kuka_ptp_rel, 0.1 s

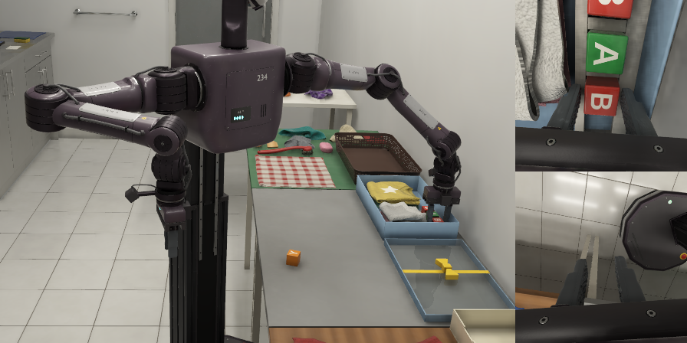R joints 92 95 -101 138 -84 -7 62, 282 -339 1011, 0 0 -100, -94 34 0, 30. L joints 74 74 -123 55 -45 22 -134, 348 658 834, 0 0 -100, 58 81 0, 44. Torso joints 831. Base. Camera 1364 -986 1705, -72 60 -37, 63 78 4

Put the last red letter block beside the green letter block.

L: PTP_REL {A1 1.06, A2 0.69, A3 0.06, A4 0.74, A5 -1.00, A6 -0.52, A7 -0.53}
L: GRIP(49.4)
